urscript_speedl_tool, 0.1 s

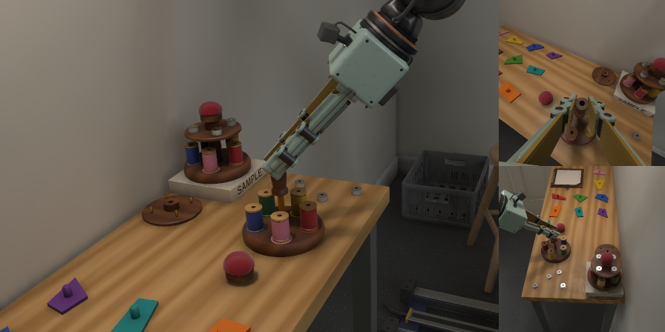R 17 345 825, -68 73 8, 11 0 99, 25. Camera 487, -4 39 92, 100 9 0

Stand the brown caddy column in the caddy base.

speedl(in_tool([-0.081, -0.001, 0.091, 0.00, 0.00, 0.00]), a=5)
rq_move(232)
